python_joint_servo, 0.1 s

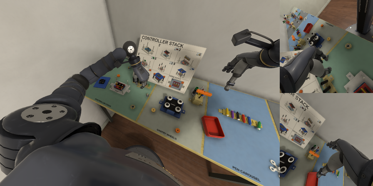R joints 84 42 -58 115 -118 103 -118, 524 -158 1093, 0 0 -100, 100 0 0, 96, tips 15 -12 123, 21 106 124, 4 106 125, -13 107 122, -28 104 102. L joints 49 46 -40 102 90 -98 -58, 468 219 910, 4 16 -99, 23 96 16, 14, tips 14 -26 124, 15 -67 126, 6 -44 74, -10 -40 66, -22 -39 59. Torso joints 659. Head 27 53. Camera 116 34 1362, 53 27 -80, 45 -89 0
right.servo_j([1.469, 0.727, -1.010, 2.014, -2.058, 1.797, -2.068])
right.gripper.move(0.096)
right.move_thumb(0.015, -0.012, 0.123)
right.move_index(0.021, 0.106, 0.124)
right.move_middle(0.004, 0.106, 0.125)
right.move_ring(-0.013, 0.107, 0.122)
right.move_little(-0.028, 0.104, 0.102)
left.servo_j([0.855, 0.800, -0.695, 1.775, 1.576, -1.713, -1.019])
left.gripper.move(0.014)
left.move_thumb(0.014, -0.026, 0.124)
left.move_index(0.015, -0.067, 0.126)
left.move_middle(0.006, -0.044, 0.074)
left.move_ring(-0.010, -0.040, 0.066)
left.move_little(-0.022, -0.039, 0.059)
torso.move(0.659)
head.move(0.471, 0.931)

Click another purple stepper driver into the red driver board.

right.servo_j([1.469, 0.728, -1.010, 2.014, -2.057, 1.797, -2.069])
left.servo_j([0.922, 0.717, -0.778, 1.714, 1.601, -1.788, -1.211])
left.gripper.move(0.013)
left.move_thumb(0.014, -0.027, 0.124)
left.move_index(0.015, -0.067, 0.125)
left.move_middle(0.006, -0.044, 0.075)
left.move_ring(-0.010, -0.040, 0.065)
left.move_little(-0.021, -0.039, 0.059)
